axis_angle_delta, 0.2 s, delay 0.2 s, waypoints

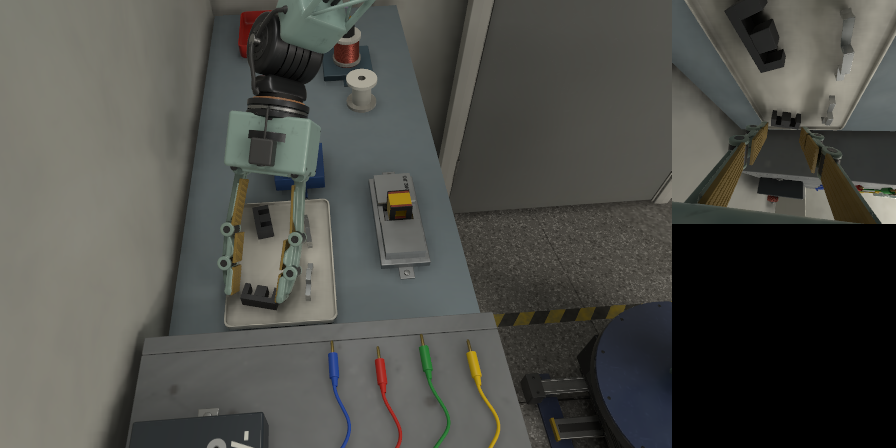R 987 -28 51, 19 72 -67, -96 26 0, 64. Base. Camera 883 379 696, -2 -62 -79, -100 7 -2

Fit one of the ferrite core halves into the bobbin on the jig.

position: 0.0 0.0 -1.5; rotation: -0.32 -0.78 -0.53 0.2
base: 0.0 0.0 0.0
